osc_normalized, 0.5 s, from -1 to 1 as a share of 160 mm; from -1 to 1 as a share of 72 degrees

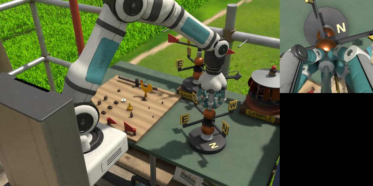R 538 -244 197, 0 0 -100, -97 26 0, 20, tips 0 -18 147, 17 -5 147, 10 15 147, -11 14 146, -17 -6 146. Base. Camera -421 -590 901, 68 49 -54, 56 -83 -5

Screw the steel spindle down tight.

[0.001, -0.004, -0.002, -0.001, 0.000, 0.105, 0.70, 0.000, -0.057, 0.023, 0.069, -0.024, 0.029, 0.051, 0.062, 0.028, -0.033, 0.054, 0.030, -0.062, -0.011, 0.031, 0.000, 0.000, 0.000]
